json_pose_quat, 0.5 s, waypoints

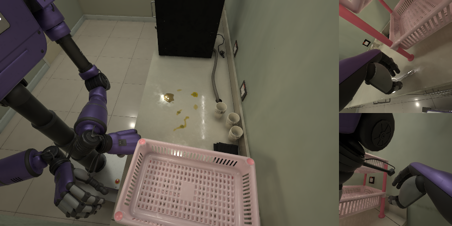R 500 -299 199, 88 -15 -45, 27 -62 73, 50, tips 26 44 218, 37 120 220, 7 120 219, -22 121 213, -48 125 191. L 542 -23 69, -7 23 -97, -93 -37 -2, 38, tips 26 -50 218, 42 -114 219, 11 -114 219, -17 -70 116, -37 -69 104. Camera 837 -336 1031, -13 54 -83, 98 22 -1
{"right": {"position": [0.500, -0.299, 0.199], "rotation": [0.282, 0.785, 0.331, 0.442], "gripper": 0.050, "thumb": [0.026, 0.044, 0.218], "index": [0.037, 0.120, 0.220], "middle": [0.007, 0.120, 0.219], "ring": [-0.022, 0.121, 0.213], "little": [-0.048, 0.125, 0.191]}, "left": {"position": [0.542, -0.023, 0.069], "rotation": [0.076, -0.822, 0.555, 0.096], "gripper": 0.038, "thumb": [0.026, -0.050, 0.218], "index": [0.042, -0.114, 0.219], "middle": [0.011, -0.114, 0.219], "ring": [-0.017, -0.070, 0.116], "little": [-0.037, -0.069, 0.104]}}

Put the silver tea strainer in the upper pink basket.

{"right": {"position": [0.498, -0.307, 0.164], "rotation": [0.303, 0.794, 0.304, 0.430], "index": [0.037, 0.120, 0.219]}, "left": {"position": [0.542, -0.026, 0.033], "rotation": [0.067, -0.822, 0.556, 0.100]}}
